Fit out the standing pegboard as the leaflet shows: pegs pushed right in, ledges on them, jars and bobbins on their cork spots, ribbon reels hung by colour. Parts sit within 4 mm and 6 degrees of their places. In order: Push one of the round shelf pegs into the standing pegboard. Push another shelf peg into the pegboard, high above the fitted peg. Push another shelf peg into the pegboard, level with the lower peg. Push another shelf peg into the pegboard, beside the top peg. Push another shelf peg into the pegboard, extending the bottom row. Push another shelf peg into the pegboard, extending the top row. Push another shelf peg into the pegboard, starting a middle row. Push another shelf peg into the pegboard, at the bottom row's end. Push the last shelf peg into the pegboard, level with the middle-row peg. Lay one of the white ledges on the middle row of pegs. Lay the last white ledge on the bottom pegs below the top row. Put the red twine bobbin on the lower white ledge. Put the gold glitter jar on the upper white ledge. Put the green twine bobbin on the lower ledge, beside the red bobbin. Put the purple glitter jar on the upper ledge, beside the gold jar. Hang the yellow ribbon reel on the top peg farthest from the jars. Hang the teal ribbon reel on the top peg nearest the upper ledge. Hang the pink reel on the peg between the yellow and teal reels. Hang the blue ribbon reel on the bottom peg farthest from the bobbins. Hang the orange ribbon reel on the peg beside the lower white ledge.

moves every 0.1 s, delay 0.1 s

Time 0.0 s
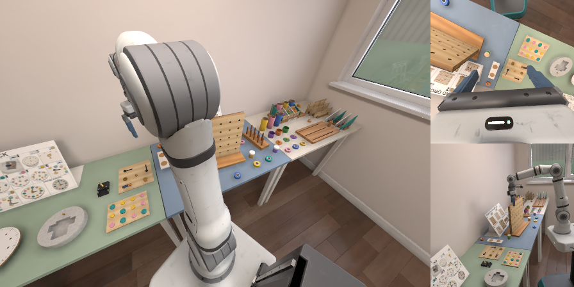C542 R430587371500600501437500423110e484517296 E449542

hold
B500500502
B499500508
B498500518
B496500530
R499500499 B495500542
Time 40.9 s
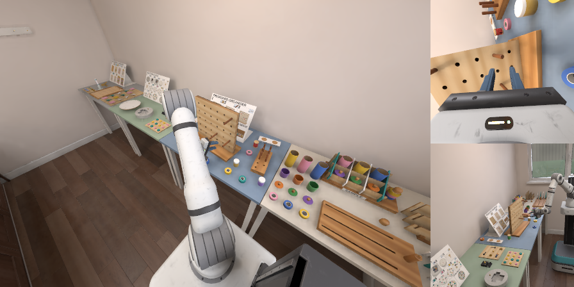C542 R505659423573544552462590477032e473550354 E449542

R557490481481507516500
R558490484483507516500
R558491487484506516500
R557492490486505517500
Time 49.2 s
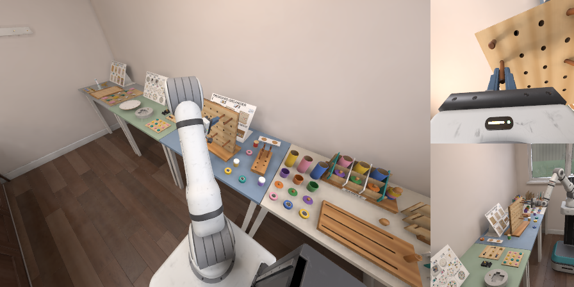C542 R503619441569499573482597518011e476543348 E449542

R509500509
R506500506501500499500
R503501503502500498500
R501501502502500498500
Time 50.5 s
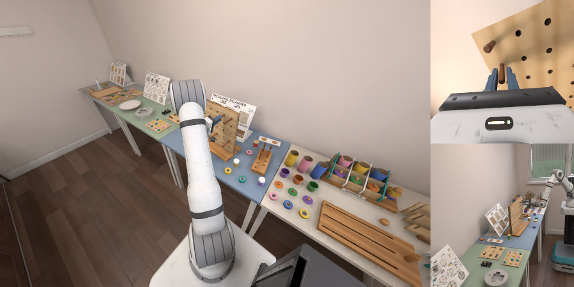C542 R506619444569495573485596521028e478545351 E449542

hold
R498499498
R495500494
R489500488
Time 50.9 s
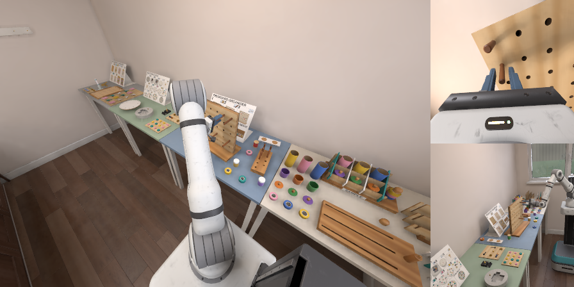C542 R506619444569495573485597521028e477545350 E449542

R483499481
R481500476497501501504
R484500473493502503500
R494500471488503505500
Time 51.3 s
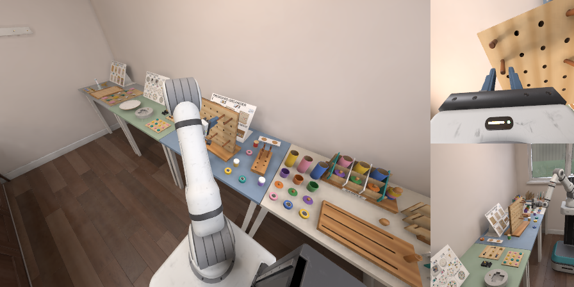C542 R499619435569498572484597518028e473541344 E449542

R508500469483505508500
R521501470480506511500
R533503473478506513500
R543506479478506514500
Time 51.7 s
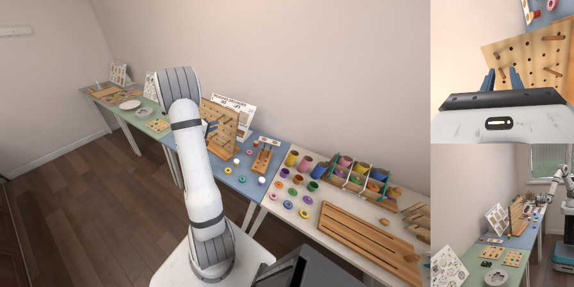C542 R504620423572525564471596495032e479529330 E449542

R550508484479506516500
R554511490481506517500
R556514495482505518500
R556518499483504518500
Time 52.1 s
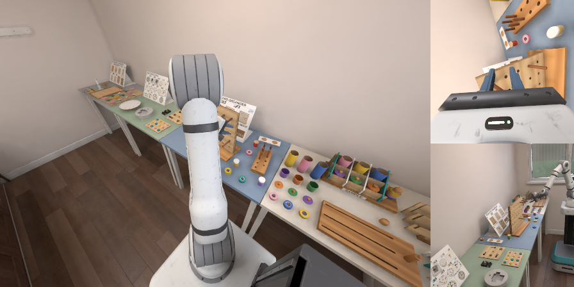C542 R526624416567559546448581471032e493525323 E449542

R555520502484503518500
R552523504485502519500
R549526506486502519500
R547530507487501519500
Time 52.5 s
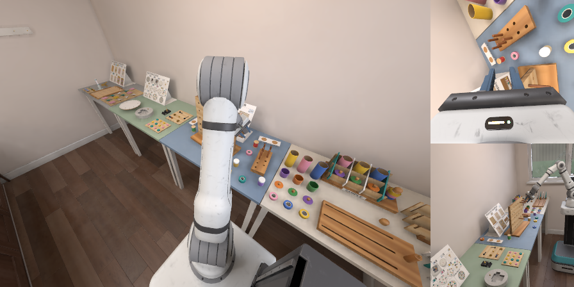C542 R550633417548584527427555458032e507530331 E449542

R545535507487500520500
R541540505488498521500
R536545504488497522500
R528544502490497519500
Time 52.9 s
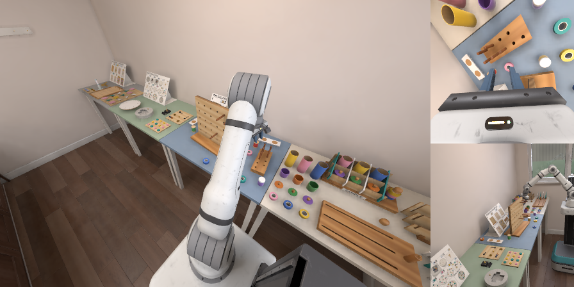C542 R569649420519598509416521450032e526545345 E449542

R518541500493498514500
R509531499496499509500
R504519499
R501509499
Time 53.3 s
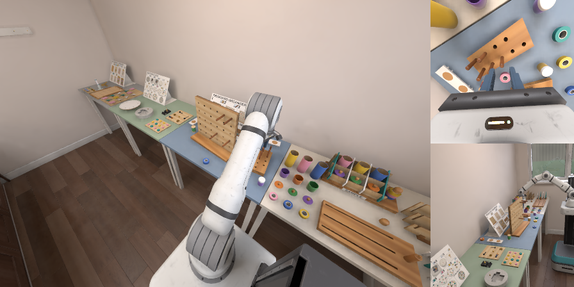C542 R576665420500600500415500447032e535558352 E449542

hold
R499500500
hold
hold
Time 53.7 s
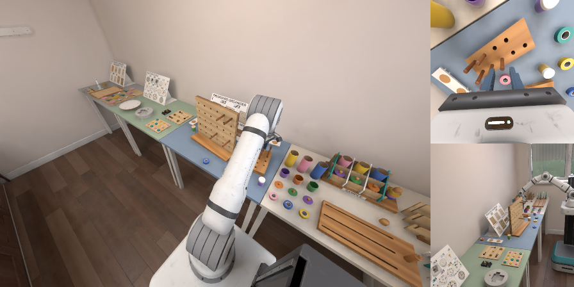C542 R576666420500600500415500447032e535558352 E449542

hold
R500503500
R500507501500499500500
R500513501
R500518501
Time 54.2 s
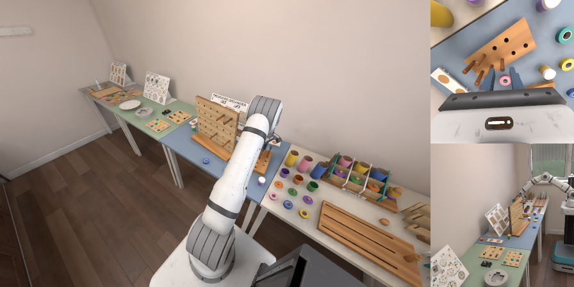C542 R576669420500600500416500446032e536560353 E449542

R500520500
R500520500
R500517500
R500513500
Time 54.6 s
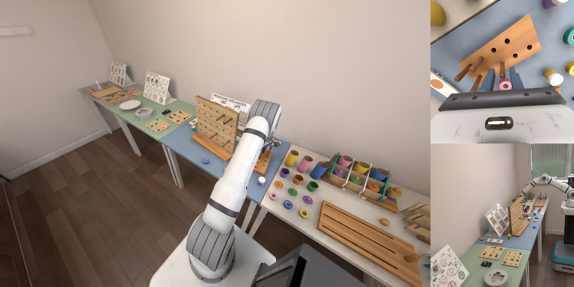C542 R576678420500600500416500446032e537564355 E449542

R500509500
R500505500
hold
hold
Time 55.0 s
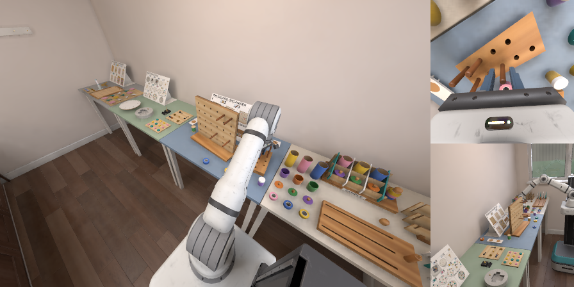C542 R576681420500600500416500446032e538566356 E449542

R500499500499500500468
hold
hold
hold
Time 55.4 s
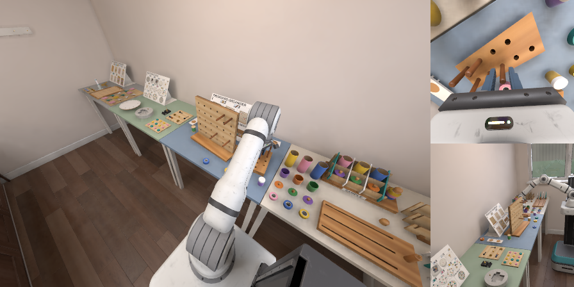C542 R576680420500600499416500446019e538566356 E449542

R500500500
hold
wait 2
R500496500
R500491500
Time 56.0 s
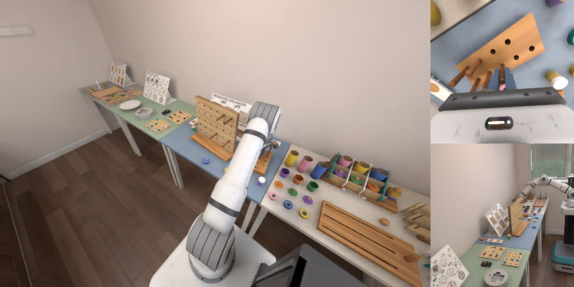C542 R576680420500600499416500446011e538566356 E449542

R499483500501500499500
R498476499
R492469498502500495500
R485464496504500490500
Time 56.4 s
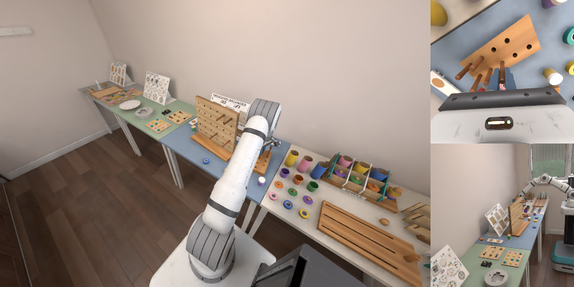C542 R575672420502600501416502446011e534558353 E449542

R471461493506501486500
R459462490507501483500
R451468490508500482500
R446474491509499483500
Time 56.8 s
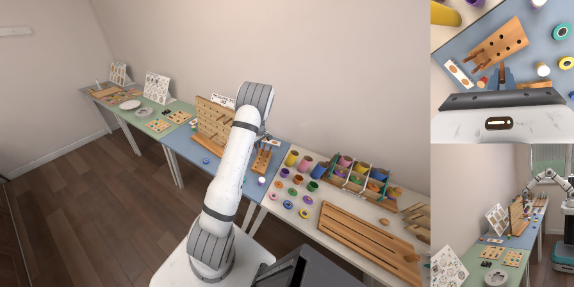C542 R561656417525596510419526448011e516540342 E449542

R443479493509499485500
R441483495510499485500
R440487498511499485500
R439491501511498485500
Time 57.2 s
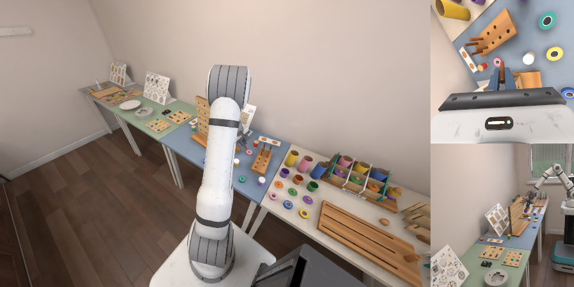C542 R536647414546585524429552453011e498531334 E449542

R439495505512497485500
R438499509513497485500
R438502514514497486500
R440506518516496486500
